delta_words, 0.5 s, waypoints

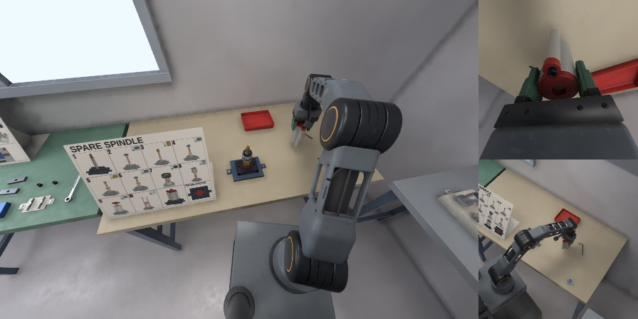R 275 491 538, 0 100 -1, -100 0 7, 56. Base. Head 5 54. Camera 633, 0 81 58, 100 0 0

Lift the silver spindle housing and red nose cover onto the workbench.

R right 19 down 38 away 11 cw 9 close 11 B500500500
